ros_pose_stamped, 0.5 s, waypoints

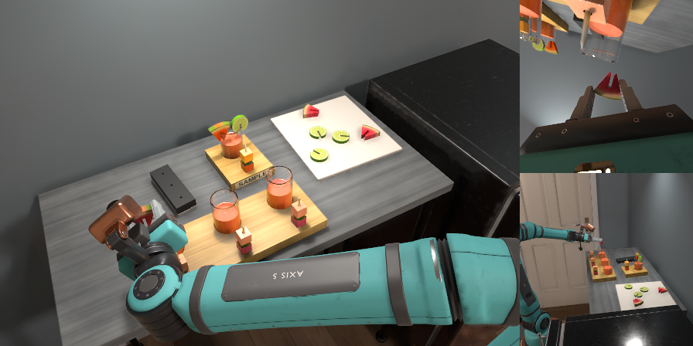R 461 414 1034, 97 8 -23, -18 88 -45, 45. Base. Camera -83 330 1625, 69 -18 -70, -29 -96 -5
pose: {position: {x: 0.4613, y: 0.4144, z: 1.0339}, orientation: {x: -0.218, y: 0.754, z: -0.122, w: 0.607}}
gripper: {position: 0.0446}
base: {forward: 0.0000, left: 0.0000, turn_left: 0.000}

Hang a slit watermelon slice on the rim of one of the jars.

pose: {position: {x: 0.4614, y: 0.4125, z: 1.0223}, orientation: {x: -0.214, y: 0.756, z: -0.117, w: 0.608}}
gripper: {position: 0.0427}
base: {forward: -0.0001, left: 0.0000, turn_left: 0.000}
